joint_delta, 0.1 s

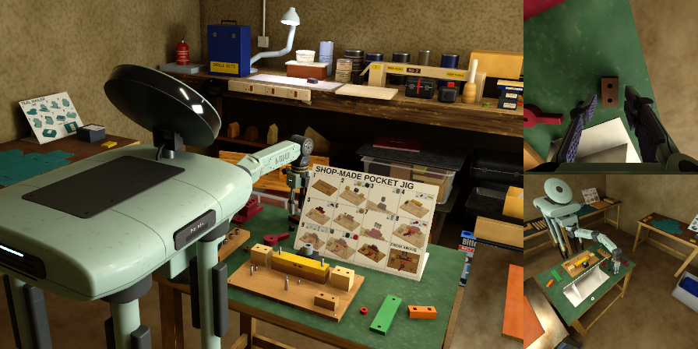R joints -20 103 100 36 75 95 -84, 923 32 900, 0 0 -100, 93 -36 0, 45. Torso joints 618. Base. Camera -629 -658 1691, 82 45 -36, 49 -87 2

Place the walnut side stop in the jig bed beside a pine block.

R496499500508500497497500 B500500500
